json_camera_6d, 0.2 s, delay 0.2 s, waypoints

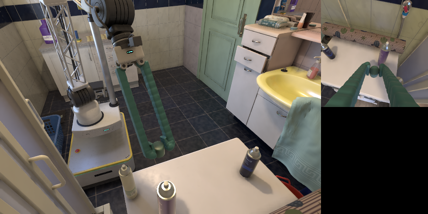R -6 121 519, 31 94 12, -88 33 -35, 34. Camera 619, -4 -80 -60
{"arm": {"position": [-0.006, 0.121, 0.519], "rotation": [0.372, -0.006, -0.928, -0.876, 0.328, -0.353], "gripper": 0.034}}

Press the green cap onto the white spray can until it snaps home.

{"arm": {"position": [-0.093, 0.133, 0.487], "rotation": [0.369, -0.005, -0.930, -0.884, 0.306, -0.352], "gripper": 0.032}}
